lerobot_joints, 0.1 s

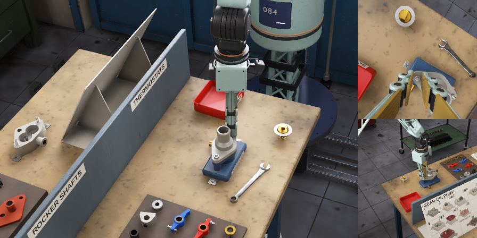R joints -8 44 104 -1 28 78, 820 113 99, 7 0 -100, 93 37 7, 20. Torso joints 165. Camera 1946 618 1296, -63 -38 -68, -44 89 -9
{"j1.pos": -8.4, "j2.pos": 44.0, "j3.pos": 103.6, "j4.pos": -1.2, "j5.pos": 28.4, "j6.pos": 77.5, "grip.pos": 12, "t1.pos": 164.5}

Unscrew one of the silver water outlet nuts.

{"j1.pos": -8.3, "j2.pos": 44.3, "j3.pos": 102.7, "j4.pos": -0.8, "j5.pos": 30.0, "j6.pos": 98.1, "grip.pos": 12, "t1.pos": 164.5}
